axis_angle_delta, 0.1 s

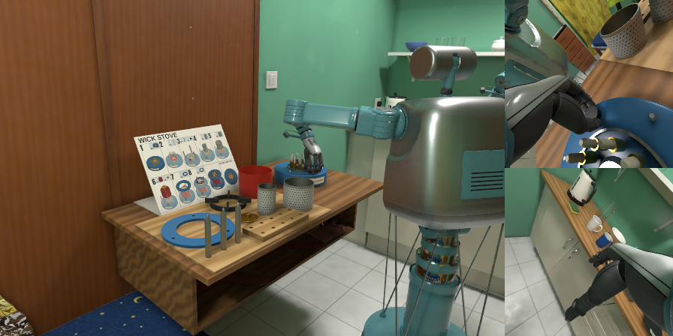R 424 -521 284, 0 0 -100, 88 -48 0, 96, tips 15 -12 123, 21 106 124, 4 106 125. L 407 352 83, 0 -1 -100, 95 32 -1, 24, tips 14 -26 125, 21 -65 126, 4 -65 125. Base. Camera -1010 933 538, 94 -21 -29, -21 -98 2

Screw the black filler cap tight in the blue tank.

right position: 0.0 0.0 -0.1
left position: 0.1 0.0 0.0; rotation: 0.02 0.00 -1.00 26.5; gripper: 0.9; thumb: 0.1 -2.2 -0.6; index: -0.1 1.5 -0.5; middle: 0.1 0.7 -0.3
base: 0.0 0.0 0.0
